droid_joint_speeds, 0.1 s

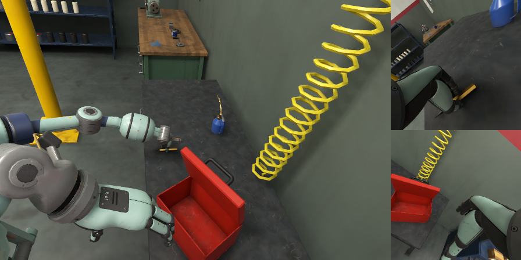R joints 144 41 -106 95 -78 84 -128, 525 -192 1404, 0 0 -100, 100 0 0, 96, tips 15 -12 123, 21 106 124, 4 106 125, -13 107 122. L joints 73 37 -88 43 49 -76 99, 672 504 897, 0 0 -100, -14 -99 0, 12, tips 16 -32 124, 21 -60 125, 4 -59 125, -13 -56 122. Torso joints 479. Camera 554 -398 1808, 21 74 -64, 98 -19 10

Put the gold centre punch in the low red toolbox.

[0.00, 0.01, 0.00, 0.01, 0.00, 0.00, 0.01, 0.00, 0.000, 0.000, 0.000, 0.000, 0.000, 0.000, 0.000, 0.000, 0.000, 0.000, 0.000, 0.000, 0.19, 0.12, -0.07, 0.26, 0.07, -0.18, 0.02, 1.00, 0.000, 0.000, 0.000, -0.001, 0.008, -0.009, 0.000, 0.000, 0.000, 0.000, 0.000, 0.000, 0.001]
